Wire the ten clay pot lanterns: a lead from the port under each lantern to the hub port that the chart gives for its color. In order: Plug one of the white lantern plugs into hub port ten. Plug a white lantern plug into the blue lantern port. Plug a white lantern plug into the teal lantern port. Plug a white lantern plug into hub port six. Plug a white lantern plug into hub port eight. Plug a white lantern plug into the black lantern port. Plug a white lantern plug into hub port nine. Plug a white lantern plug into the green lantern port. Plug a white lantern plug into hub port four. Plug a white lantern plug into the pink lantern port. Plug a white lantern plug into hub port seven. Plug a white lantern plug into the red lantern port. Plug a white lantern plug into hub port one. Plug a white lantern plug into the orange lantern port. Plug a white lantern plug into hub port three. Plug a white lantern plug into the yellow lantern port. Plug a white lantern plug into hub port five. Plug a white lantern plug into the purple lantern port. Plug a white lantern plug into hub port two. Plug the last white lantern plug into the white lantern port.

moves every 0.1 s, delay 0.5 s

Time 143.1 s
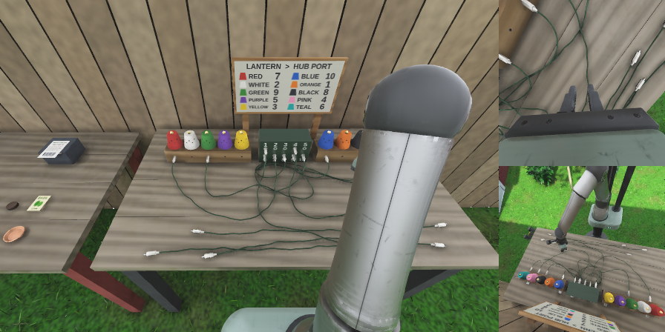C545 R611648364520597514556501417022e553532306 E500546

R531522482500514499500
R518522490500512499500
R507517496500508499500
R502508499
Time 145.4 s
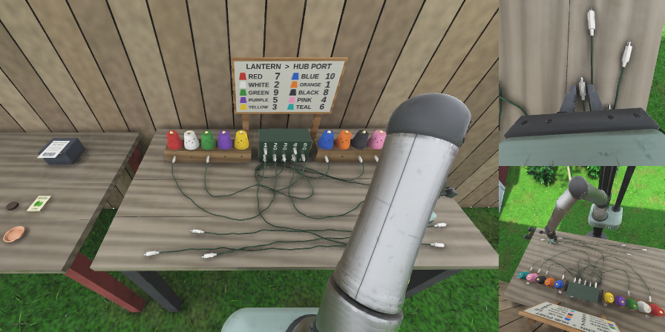C545 R640671347525597504515500401022e570547318 E500546

hold
hold
R500498500
R500488500
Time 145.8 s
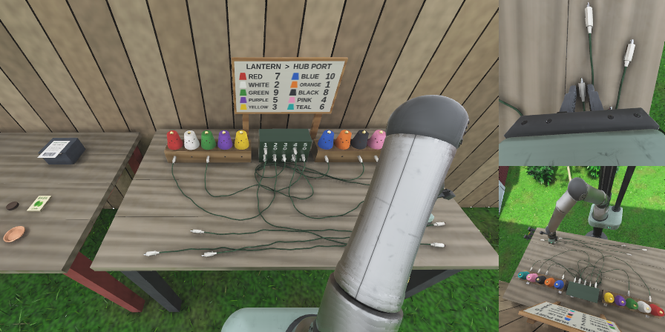C545 R640671347525597504515500401015e570547318 E500546

R499477502500499500500
R494470512500493500500
R488470523500487500500
R485473529500484500500
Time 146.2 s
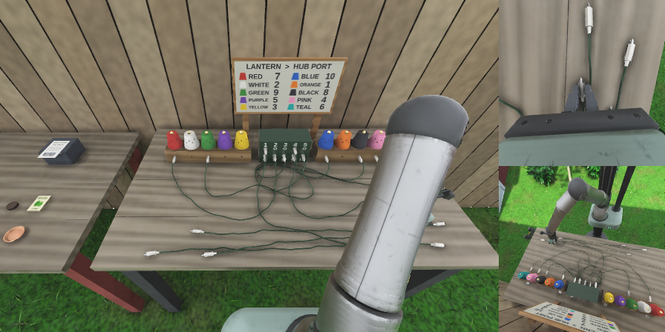C545 R640670347525597504515500401012e570547318 E500546

R485477532500482500500
R484482533500482500500
R483485533500482500500
R483489533500482500500
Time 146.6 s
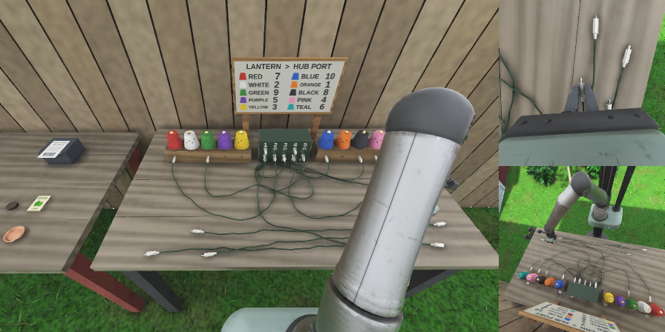C545 R637659352525597507525500403012e565542314 E500546

R484492532500482500500
R484496532500482500500
R484498532500481500500
R484501533501481500500
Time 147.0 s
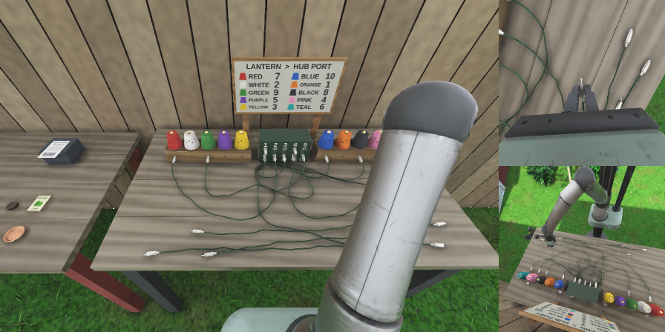C545 R629650368522597514553500415012e562539312 E500546

R484502532501482501500
R484504531500482501500
R484505531500482500500
R485507531500482500500
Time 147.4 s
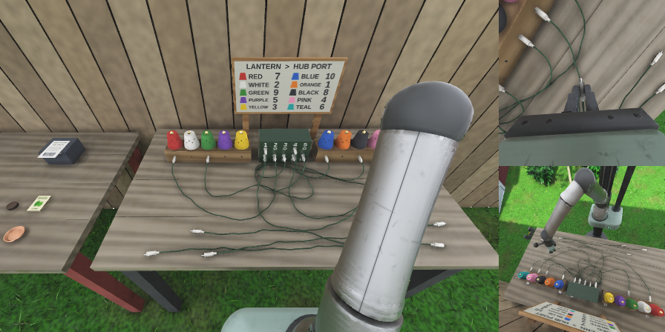C545 R623648381518597518573499431012e563541314 E500546

R485509530501482500500
R485512530501482500500
R485513529500482500500
R487515528500483500500
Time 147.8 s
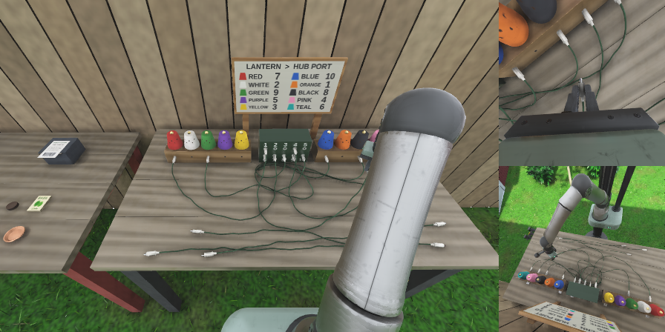C545 R616650395512597522589500454012e566545318 E500546

R490517526501484500500
R495519520501488500500
R498517513500493500500
R499510506500496500500
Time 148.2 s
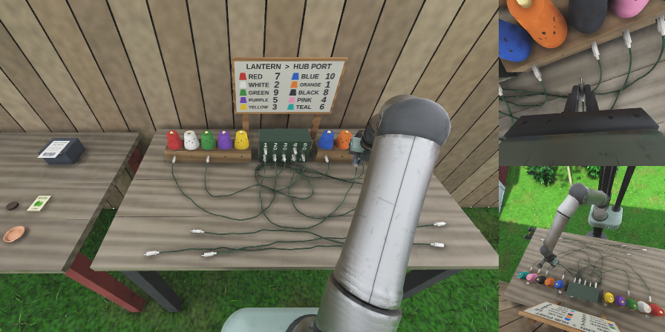C545 R609656410504597525599500484012e569553324 E500546

R500503502
hold
hold
hold
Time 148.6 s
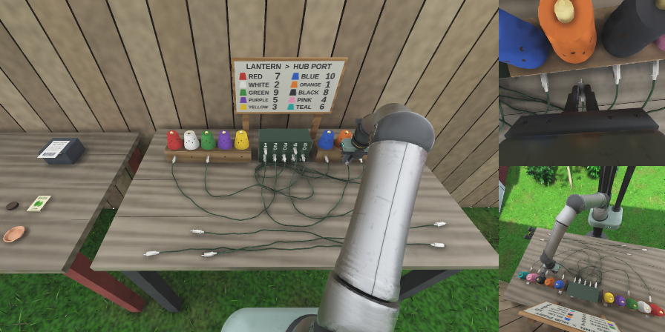C545 R607663417500597525600500499012e573563330 E500546

hold
hold
R501500500
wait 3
R499500503
R498500506500501500500
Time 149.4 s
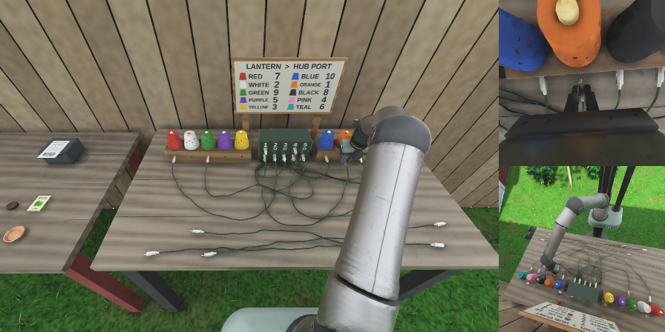C545 R607663418500597526600500500012e574564330 E500546

R499500507
R500499507
R500500507
R500500508
R500500510
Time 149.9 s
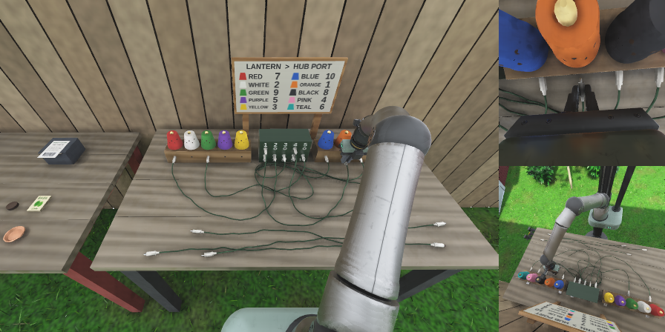C545 R607663419500597526600500500012e573565331 E500546

R500500511
R500500511
hold
R500500504
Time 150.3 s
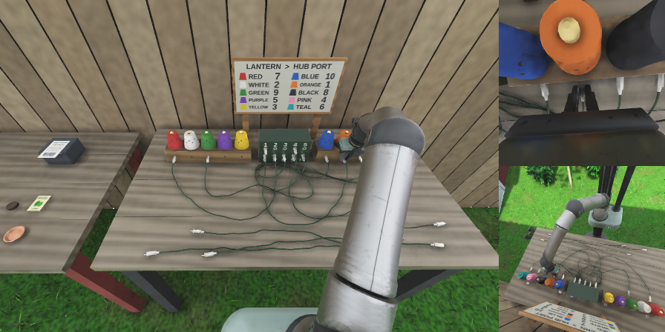C545 R607663421500597524600500499012e573567333 E500546

R500500501
R500500499
R500500498
hold
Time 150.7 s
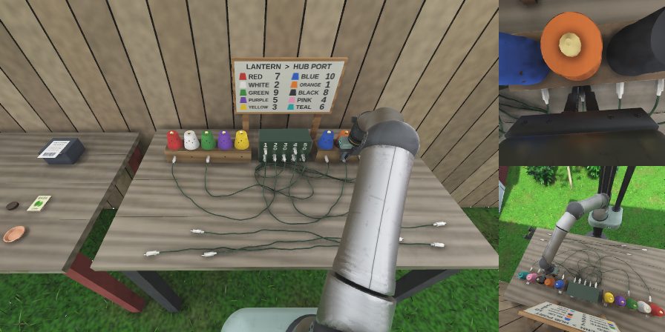C545 R607663423500597523600500499012e573569334 E500546

hold
R500499498499500500511
hold
hold
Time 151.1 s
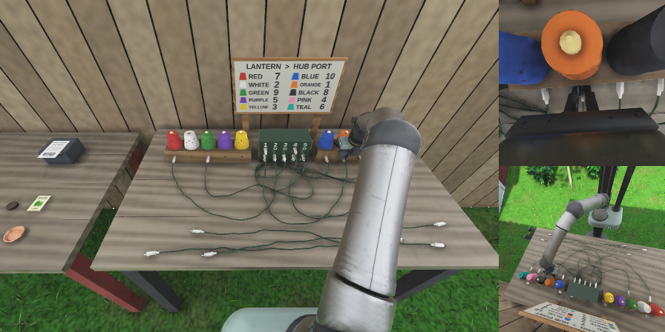C545 R607663422500597526600500499012e573567333 E500546

hold
R500495497
R500485492
R506478484500504500500
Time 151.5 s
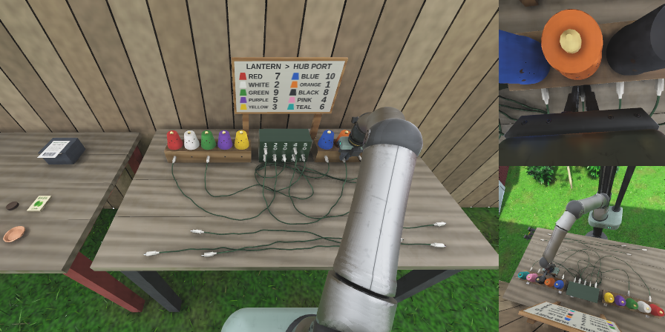C545 R607663422500597525600500499023e573567333 E500546

R517477475500510500500
R526480469500514500500
R529484466500517500500
R530489466500518500500
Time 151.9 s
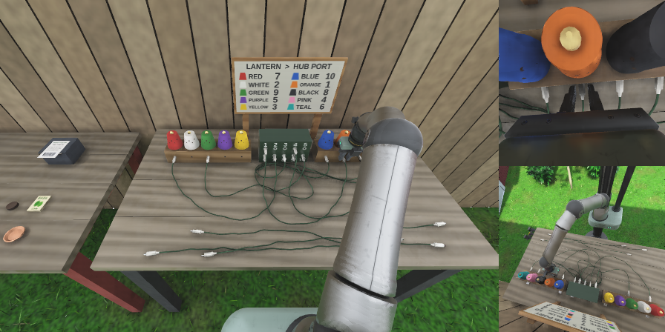C545 R607661421500597525600500499023e573564331 E500546

R531492466500518500500
R531495467500518500500
R531497467499518500500
R531497467499518500500
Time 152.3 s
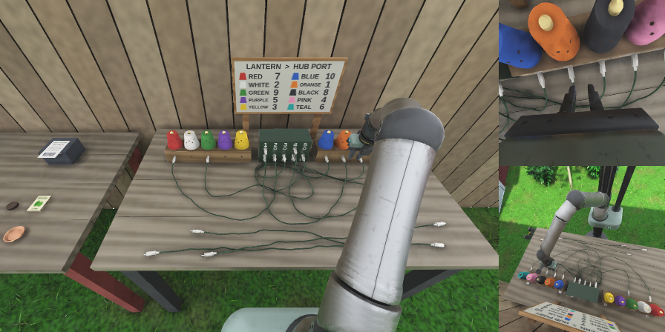C545 R615652409505597525599500483023e573554323 E500546

R530499466500518500500
R530499466500518500500
R531500467500518500500
R530502467500518500497
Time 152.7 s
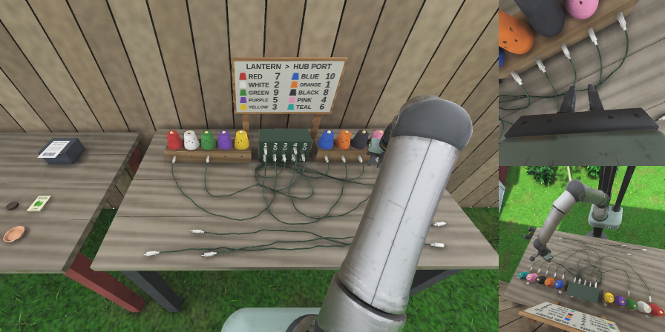C545 R628649394511597523590500456023e574548317 E500546

R530503467500517500500
R530504467500517500500
R529506467500518500500
R529508468500518500500
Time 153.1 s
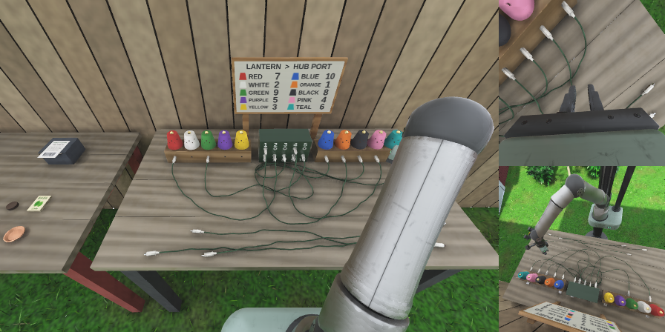C545 R643648377518597519572500431023e576546314 E500546

R528511470499518500500
R527514471499518499500
R526517472500518499500
R520520477500516500500
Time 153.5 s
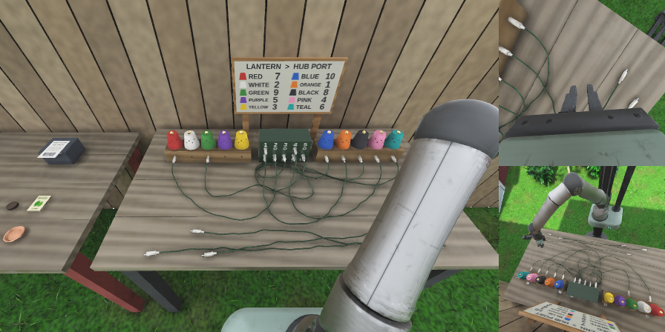C545 R656650363522597514551501414020e579546312 E500546

R512522486500514500500
R505517494500509499500
R501507499500504499500
R500501500500501500500
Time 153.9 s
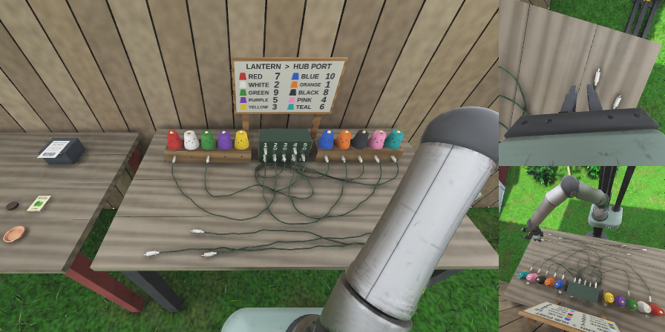C545 R667655351525597507529500404020e585551313 E500546

hold
hold
R499510500
R499519500e503511507
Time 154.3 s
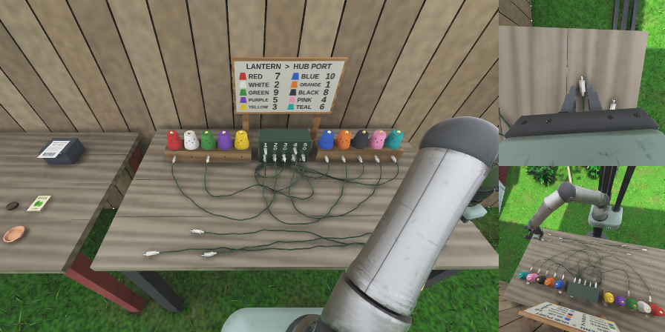C545 R672663346526596503511500401020e587556316 E500546

R499521500
R499517501
R500509500
hold
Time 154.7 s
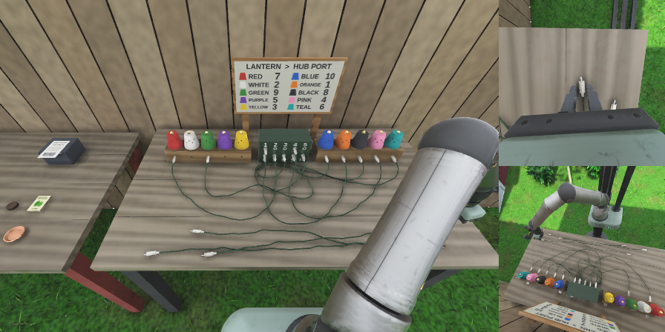C545 R672665346526597503511500401020e587556316 E500546

R500500500
R500500500500500500481
hold
hold
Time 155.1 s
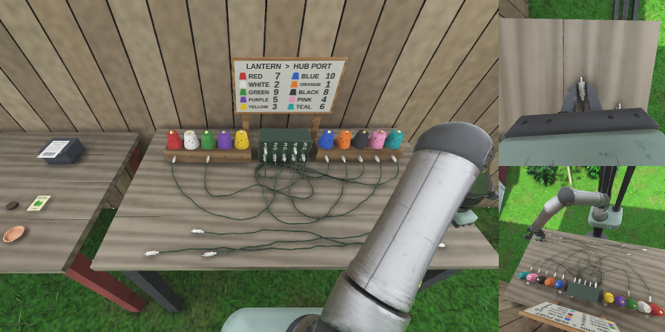C545 R671671346526597503511500401020e589560319 E500546

hold
R500498500
R500488500
R497477502500499500500
